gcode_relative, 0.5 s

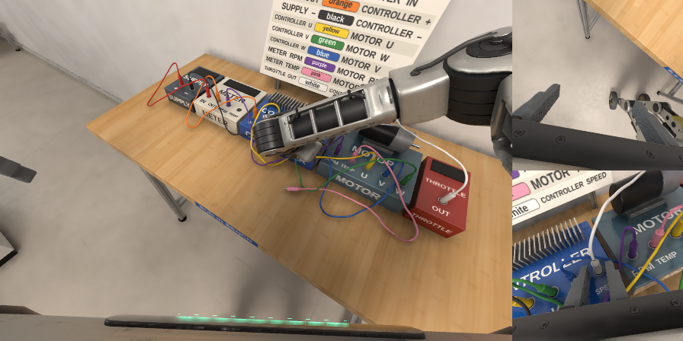R 506 -138 77, 55 -59 -60, -73 -68 0, 25. L 294 429 216, 20 -3 -98, -15 -99 0, 110. Base. Head 2 54. Camera 113 2 484, 58 2 -81, 3 -100 0

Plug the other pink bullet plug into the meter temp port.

T1 G91 G1 X-30.2 Y27.9 Z57.5 A4.3 B4.0 C0.3 S24.6
